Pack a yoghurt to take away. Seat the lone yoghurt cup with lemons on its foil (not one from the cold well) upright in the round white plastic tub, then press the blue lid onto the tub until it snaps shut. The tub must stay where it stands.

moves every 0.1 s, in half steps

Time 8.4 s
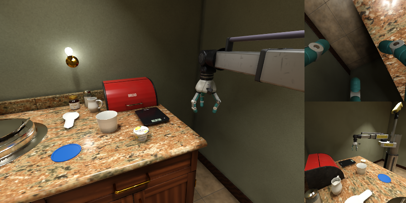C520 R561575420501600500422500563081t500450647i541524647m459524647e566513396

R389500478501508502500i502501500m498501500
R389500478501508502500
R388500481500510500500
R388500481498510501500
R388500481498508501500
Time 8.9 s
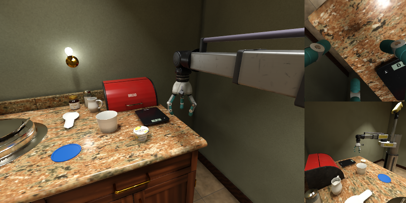C520 R531575415501600500428501569083t500450647i543525647m457525647e541513391

R390500480501508502500
R388500481501508502500
R388500481500508500500
R388500481498510501500
R388500481498510501500
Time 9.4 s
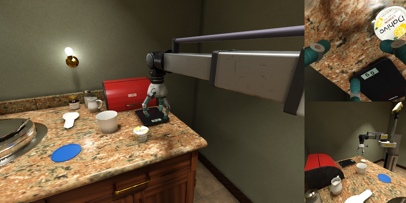C520 R502575410500600500434500575083t500450647i543525647m457525647e516513388

R393500481501508502500
R411500484501506502500
R436500487
R466500495500502500500
R489500497
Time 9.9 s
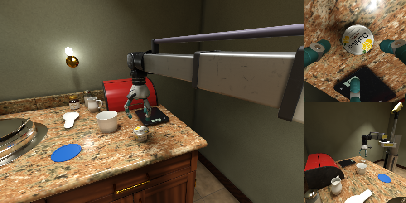C520 R485575407501600500437500577083t500450647i543525647m457525647e498513385

hold
hold
hold
hold
R500504500
R500518500e501518502
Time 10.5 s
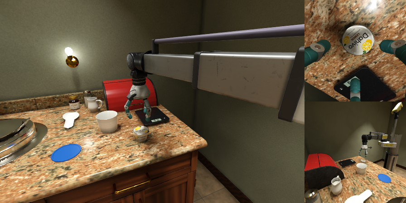C520 R485575407500600500437500577083t500450647i543525647m457525647e498513385

R500536500e501534502
R500550500e501546502
R500554500e501548502
R500548500e501546502
R500536500e501536502
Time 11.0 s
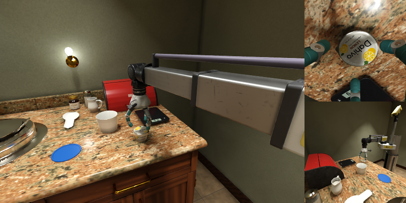C520 R485587407500600500437500577083t500450647i543525647m457525647e498524385

hold
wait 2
R500500500
hold
hold
R498500504
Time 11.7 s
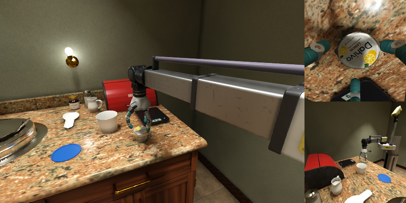C520 R485588407500600500437500577083t500450647i543525647m457525647e498526385

R494500506
R494500506
hold
hold
hold
R500504500
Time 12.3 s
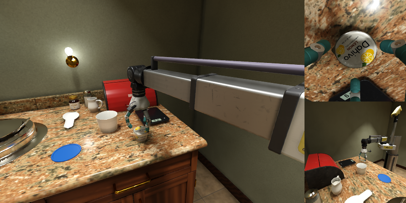C520 R484588408500600500437500577083t500450647i543525647m457525647e497526386

R500516500e501516502
R500528500e501528502
R500528500e501528502
hold
hold
